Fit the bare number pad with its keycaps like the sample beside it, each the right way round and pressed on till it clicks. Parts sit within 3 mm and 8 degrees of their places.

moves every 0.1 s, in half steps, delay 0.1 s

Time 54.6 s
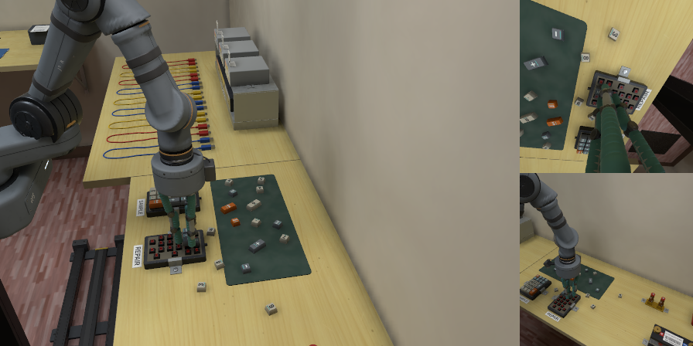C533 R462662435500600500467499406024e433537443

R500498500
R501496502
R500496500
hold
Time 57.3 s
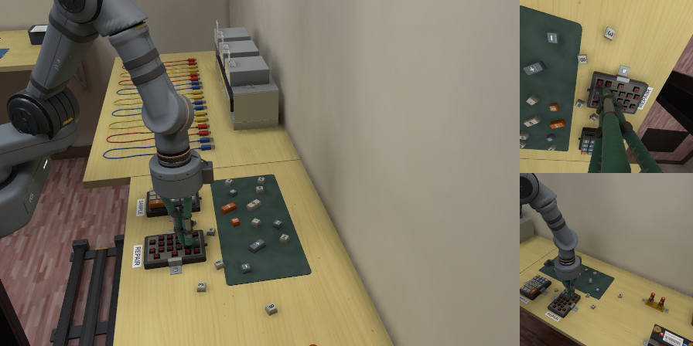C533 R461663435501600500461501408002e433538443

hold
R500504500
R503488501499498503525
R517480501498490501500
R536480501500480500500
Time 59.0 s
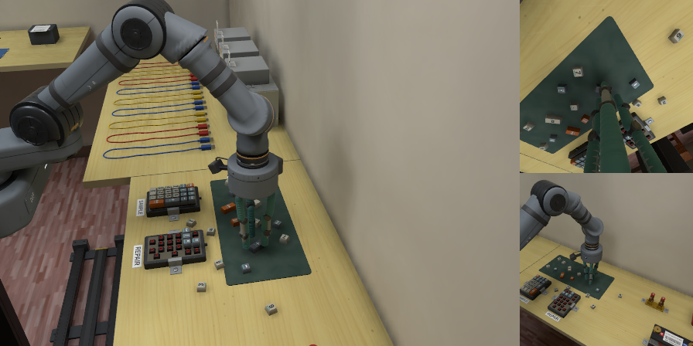C533 R498665437500600501524501403031e454552441

R502508499
R502514499
R500516500
R500514500
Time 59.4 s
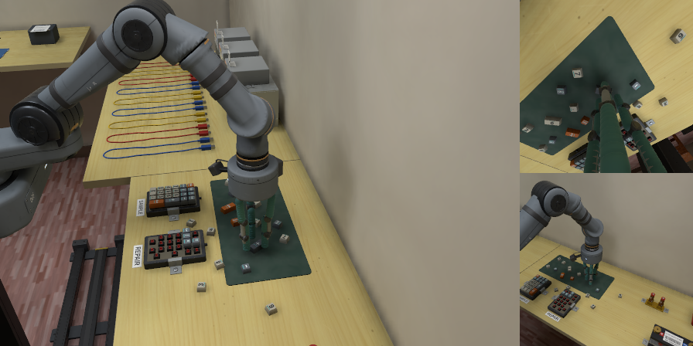C533 R498667437500600501524501403031e455553441

R500510500
R500504500500500500488
hold
hold
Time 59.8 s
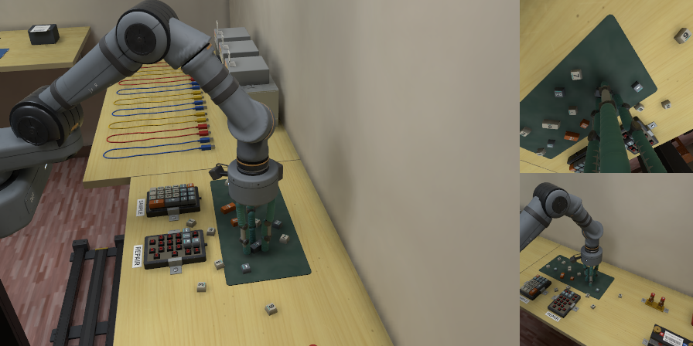C533 R498668437500600501524501403030e455554441

hold
hold
hold
R500498500500500500496
R500484500
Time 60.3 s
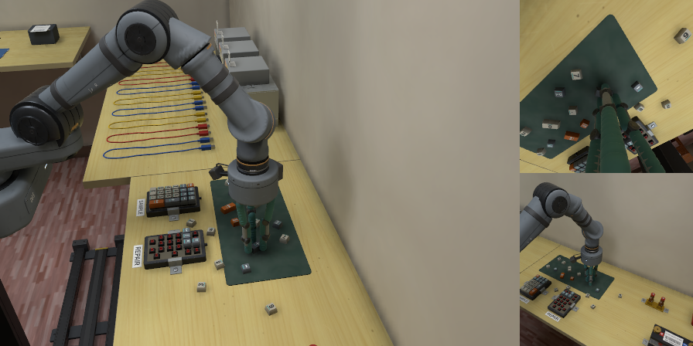C533 R498668437500600501524501403022e455554441

R497466499500502500500
R476456496500508500500
R452454492500518500500
R420470486500530500500
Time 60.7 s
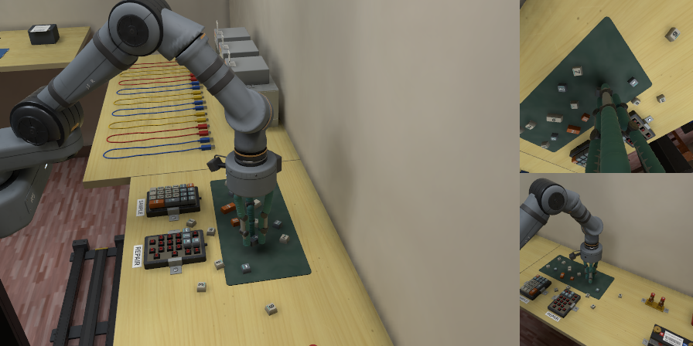C533 R495661436501600501519500402022e448546441

R392488483499540503500
R381498480499544503500
R381500480499544503500
R392504483499540503500
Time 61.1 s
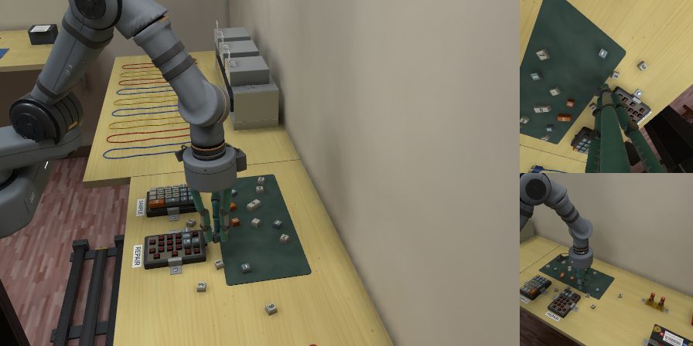C533 R472658432501600500489501401022e434536441

R409506484499534503500
R439508489499524503500
R465510494499512503500
R485506498
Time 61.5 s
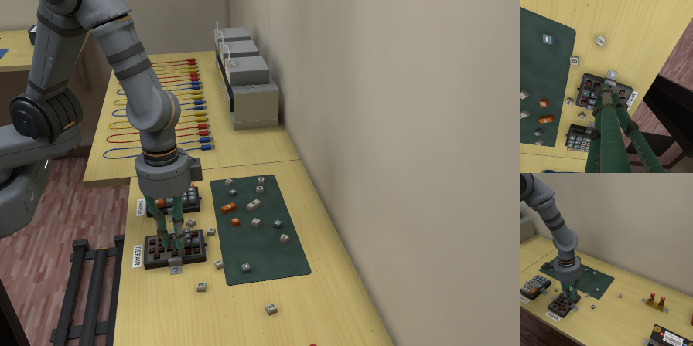C533 R455659429501600500468500405022e427534439

R497502499501502502500
R500500500
R500500500500500500500
hold
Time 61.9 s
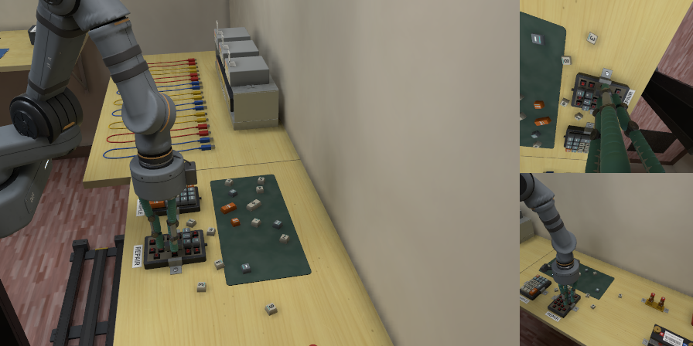C533 R453660429500600500466500406022e427534439

hold
R500502500
R502506499
R502510499
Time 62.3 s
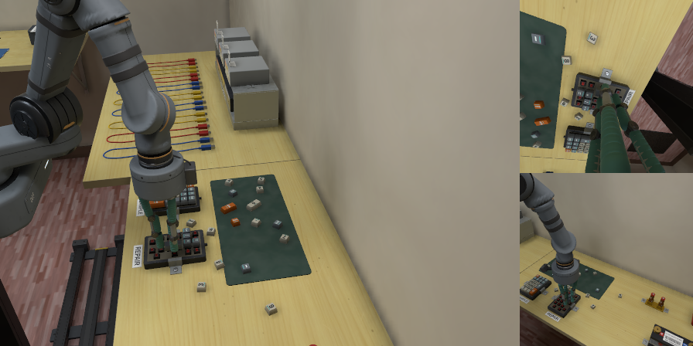C533 R453660429500600500467500406022e428534439

R500512500
R500512500
R500510500
R500506500
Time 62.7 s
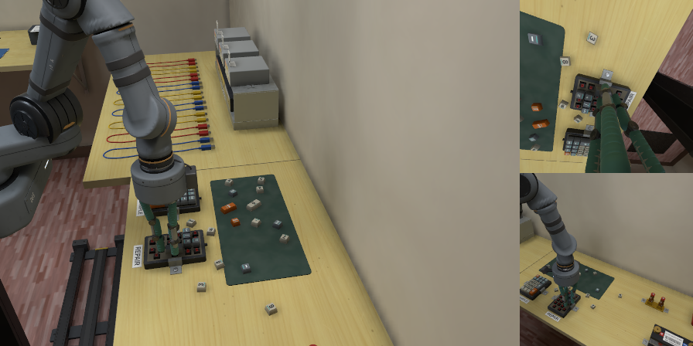C533 R454662429500600500466500406022e430535438

R500504500
hold
R500500500500500500510
R500500500500500500506
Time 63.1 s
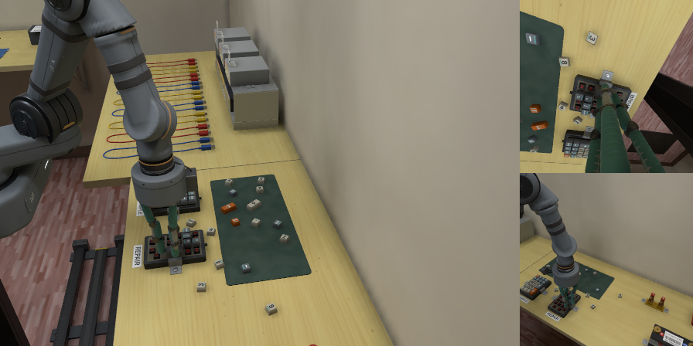C533 R454663429500600500466500406022e430536438

hold
hold
hold
R500494500
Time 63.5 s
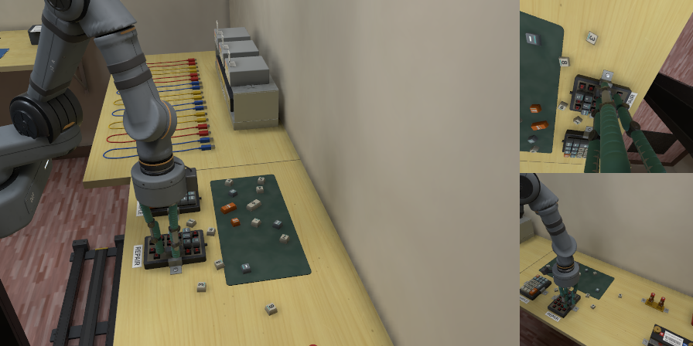C533 R454663429500600500466500406028e430536438

R500488500
R500490500
hold
R500500500
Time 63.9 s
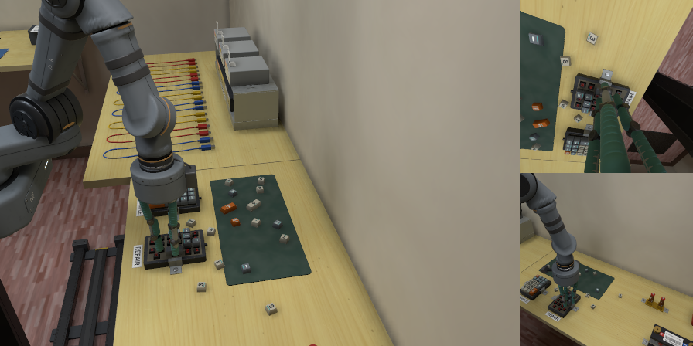C533 R454661429500600500467500406028e429535439

hold
R500500500500500500478
R506500501
R513500501
R511500502
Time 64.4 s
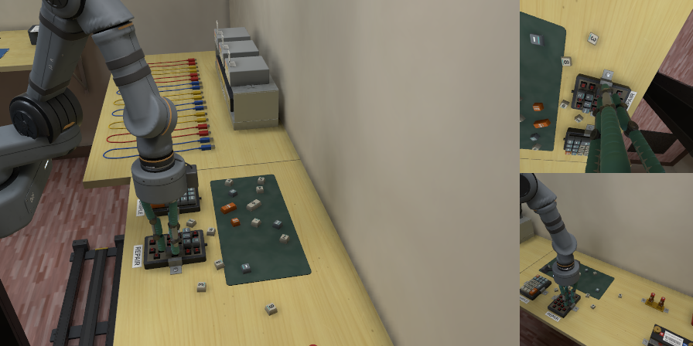C533 R455661429500600500466500406013e430535439

hold
R500506500
R499510498
R500514500
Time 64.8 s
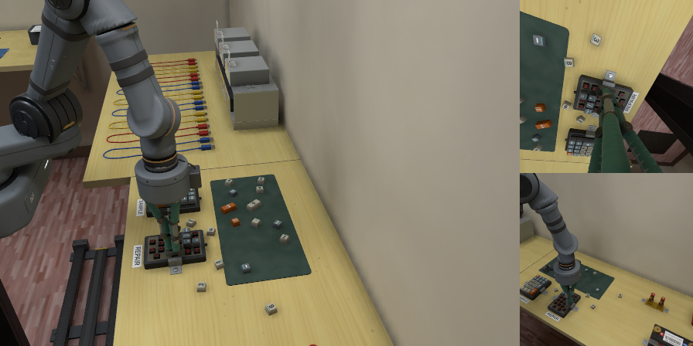C533 R455662429500600500467500406002e431536438

R500514500
R500518500
R500520500
hold
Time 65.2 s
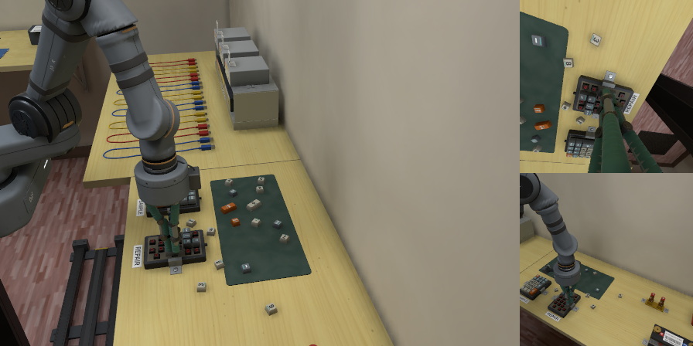C533 R455663429501600500467500406002e431536438

hold
R500504500
R502488503501498502525
R511480521500494500500
R523482544500486500500
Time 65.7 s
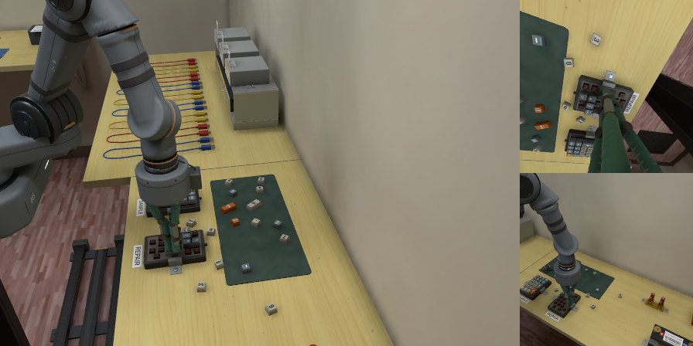C533 R456661430500600500468500405005e429535440

R545490578500476500500
R562500603500468500500
R567508614500464500500
R564514613502464499500
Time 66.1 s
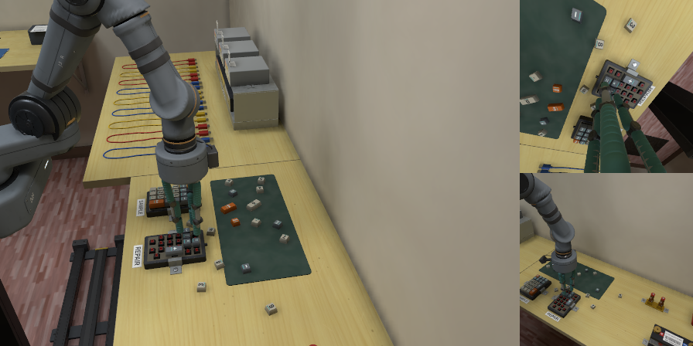C533 R466660448499600500487500401031e435538453

R560520602502468499500
R552522586501474497500
R536516560501482497500
R520510535503488498500
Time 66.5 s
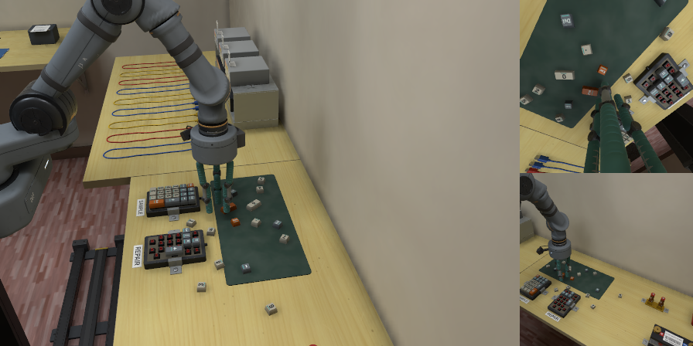C533 R478664469499600499509499400031e442545465

R510504512
hold
R502500499
hold
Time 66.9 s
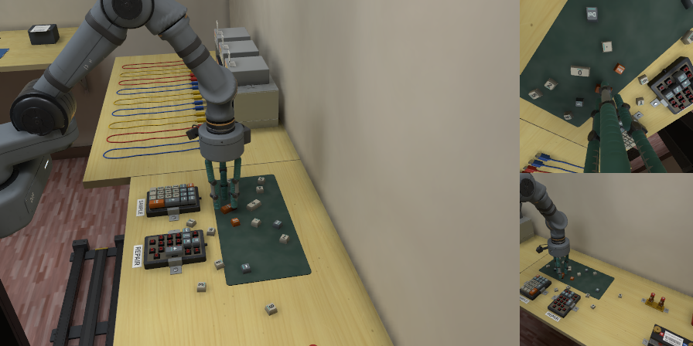C533 R480665472500600501513501401031e443546465

R500502500
R499506498
R501512497
R502514499
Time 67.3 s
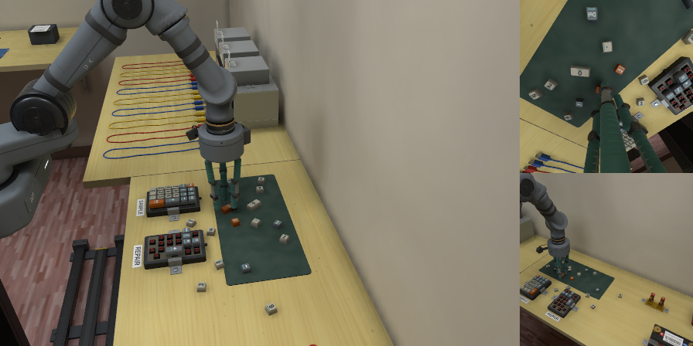C533 R480666472500600501513501401031e443546465

R500514500
R500510500
R500504500500500500488
R500502500
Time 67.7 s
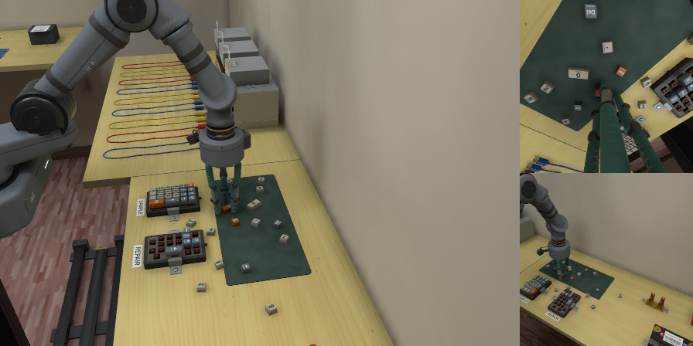C533 R480668472500600501513501401031e444547465

hold
hold
hold
hold
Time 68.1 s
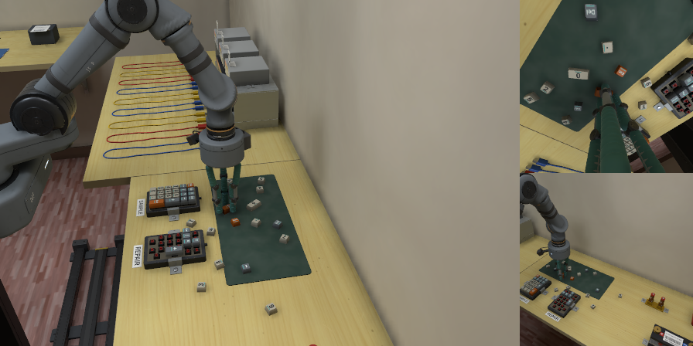C533 R480668472500600501513501401022e444548465

R500496500500500500496
R500482500
R498466497
R485456484500506500500
R470456464500512500500
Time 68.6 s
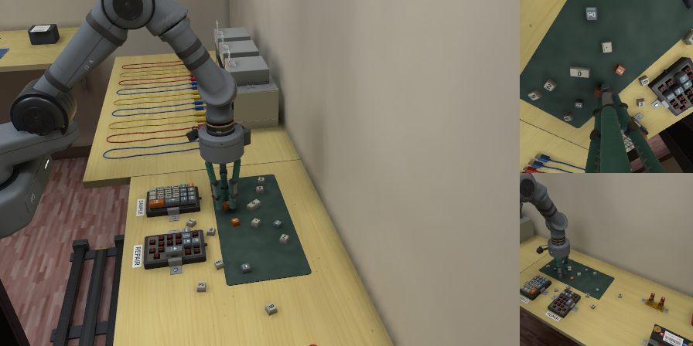C533 R479663471500600501512501401022e440543464

R452470438498518501500
R433488417499524503500e457472461
R426498409499528503500e458476456
R423500409498528501500
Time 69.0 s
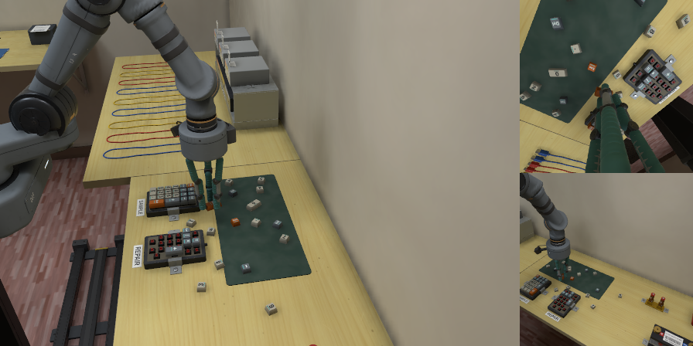C533 R468658456501600501496501400022e430536455

R425500408498528501500
R428502408499526503500e466486453
R433504417499524503500e468498464
R443508432497522502500e474502474
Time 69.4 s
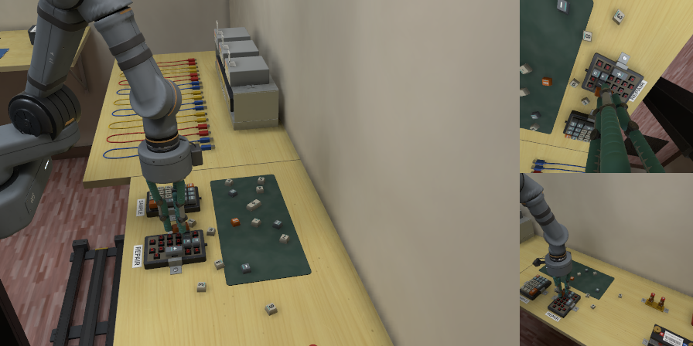C533 R452658436501600502476502403022e422533444

R460510455497514502500e485504481
R477510472497508502500e494506490
R491506486
hold
